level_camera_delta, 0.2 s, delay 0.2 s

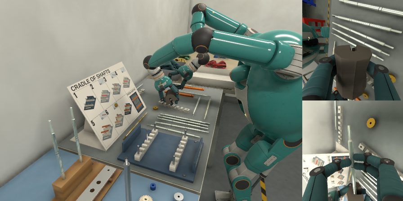R 119 429 1092, -71 71 6, 70 71 -7, 3, tips 0 -11 129, 12 9 130, -12 9 130. L 120 455 933, 52 85 -6, -85 52 9, 9, tips 0 14 146, 12 -12 147, -12 -12 147. Base. Camera 554, 0 43 90, 100 -1 0

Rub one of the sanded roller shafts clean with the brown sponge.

R500499501501500510497t500517487i500486491m500484489 L503498507499500491491t500497499i500502500m500502499 B500500500
